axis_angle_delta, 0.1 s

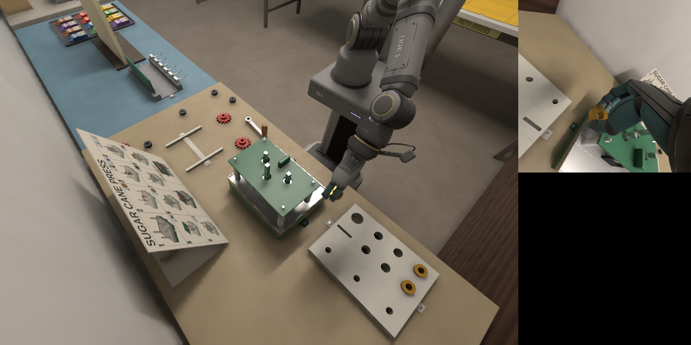R 521 256 210, 0 0 -100, 100 -6 0, 25, tips 13 18 104, 18 56 105, 4 56 105. Base. Camera 846 324 718, -38 -40 -83, -71 70 -1

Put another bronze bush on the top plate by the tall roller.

position: 2.6 -6.9 2.5; rotation: 0.00 0.00 -1.00 12.5; gripper: 1.1; thumb: 0.1 1.6 -0.4; index: -0.1 -1.0 -0.3; middle: 0.1 -0.6 -0.2
base: 0.0 0.0 0.0
